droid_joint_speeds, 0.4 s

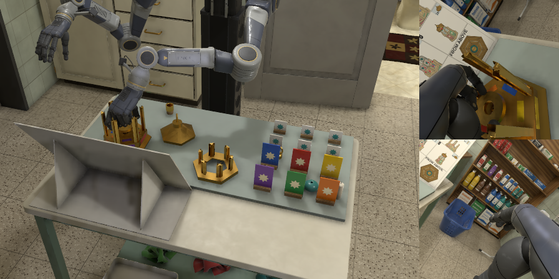R joints 96 32 -44 113 66 -79 -29, 421 -431 1004, 42 5 -90, 90 9 43, 96, tips 15 -12 123, 21 106 124, 4 106 125, -13 107 122, -28 104 102. L joints 2 72 -78 67 43 -67 40, 586 -85 910, 1 6 -100, -90 43 2, 27, tips 17 -18 107, 16 -76 108, 6 -45 63, -10 -43 56, -22 -42 51. Torso joints 570. Base. Camera 1598 583 1813, -73 -27 -63, -35 94 1

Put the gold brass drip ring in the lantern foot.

[0.00, 0.00, 0.00, 0.00, 0.00, 0.00, 0.00, 0.00, 0.000, 0.000, 0.000, 0.000, 0.000, 0.000, 0.000, 0.000, 0.000, 0.000, 0.000, 0.000, 0.000, 0.000, 0.000, 0.00, -0.04, -0.01, 0.00, -0.06, 0.04, 0.05, 0.87, -0.004, 0.001, -0.001, 0.000, 0.000, 0.000, 0.000, 0.000, 0.000, 0.000, 0.000, 0.000, 0.000, 0.000, 0.000, 0.000, 0.000, 0.000, 0.000]
